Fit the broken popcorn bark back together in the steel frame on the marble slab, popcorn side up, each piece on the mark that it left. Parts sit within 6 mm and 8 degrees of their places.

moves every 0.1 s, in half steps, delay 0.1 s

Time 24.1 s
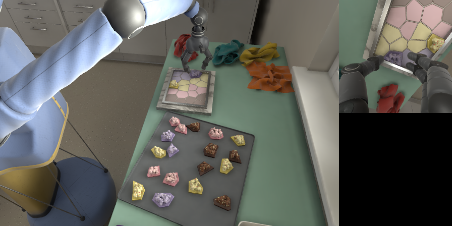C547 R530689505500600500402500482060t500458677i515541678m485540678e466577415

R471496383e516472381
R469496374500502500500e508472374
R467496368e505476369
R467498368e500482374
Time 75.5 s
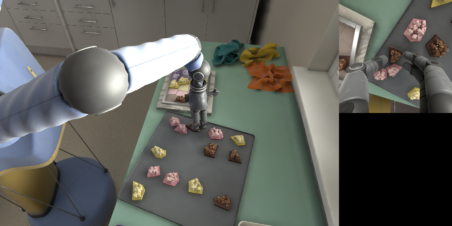C547 R524696421500600501517501402040t500468677i515530679m485531678e464569336

R498504500498498500500
R498510500
R499516502498500499500
R499520502
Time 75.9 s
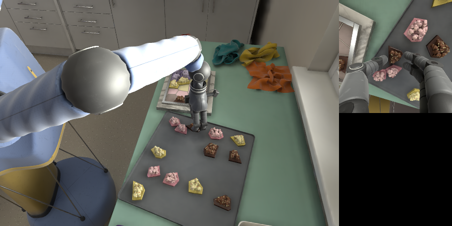C547 R524698421500600500518500402040t500468677i515530679m485531678e465570337

R497516503
R498508500t500505500i500495500m500495500
R498502500t500506500i500494500m500494500
Rt500506500i500494500m500494500
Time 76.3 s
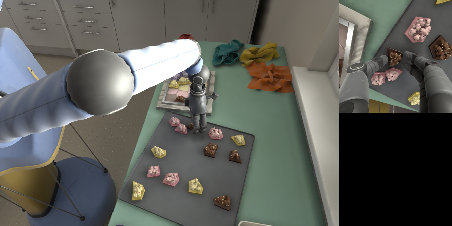C547 R524701421501600500518500402035t500471677i515528679m485528679e466572338

Rt500506500i500494500m500494500
Rt500506500i500494500m500494500
Rt500501499i500499499m500494499
Rm500494500
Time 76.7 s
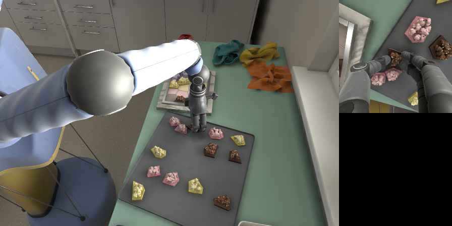C547 R524701421501600500518500402025t500475678i515524679m485521679e466572338

Rt500505498i500495498m500498499
Rt500509498i500493499m500498499
Rt500510498i500493499m500497499
Rm500496499
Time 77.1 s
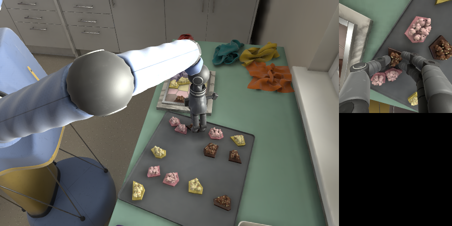C547 R524702421501600500518500402024t500476677i515523679m485520678e467572338

R499492502i500492498m500495498
R499484502
R499466502500502500500
R498448507500506500500
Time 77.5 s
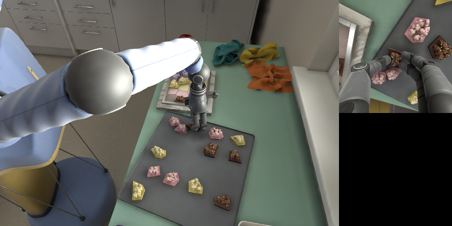C547 R524699421501600500518500402023t500476677i515523679m485520678e466571338

R499438515500518500500
R502440526500530500500
R508458539498546500500
R511476553498562500500t500509497i500491497
